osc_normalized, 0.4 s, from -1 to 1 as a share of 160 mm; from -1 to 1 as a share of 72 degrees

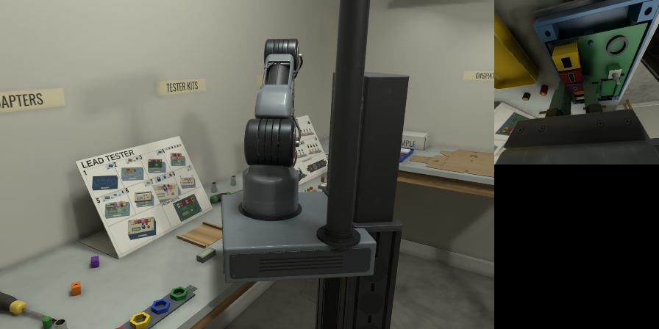R -13 -337 52, 13 15 -98, -76 65 0, 23. Base. Camera 184 841 540, -8 -96 -28, -100 8 -1

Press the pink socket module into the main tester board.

[0.000, 0.000, 0.013, 0.000, -0.003, 0.000, 0.20, 0.000, 0.000, 0.000]
